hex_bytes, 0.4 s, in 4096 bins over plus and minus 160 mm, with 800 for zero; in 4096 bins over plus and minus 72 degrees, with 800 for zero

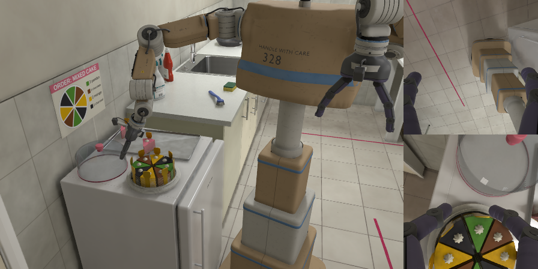R -312 676 1111, -43 89 16, 10 -14 99, 47, tips 0 -32 146, 0 32 146. L 337 321 660, 0 100 0, -85 0 52, 126, tips 0 75 146, 0 -74 147. Base. Camera 824, 0 48 88, 100 1 0

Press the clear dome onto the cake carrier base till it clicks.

BD6AB8A2E8967D78179ED800800800800800800802800802800800800000800800800800800800800800800
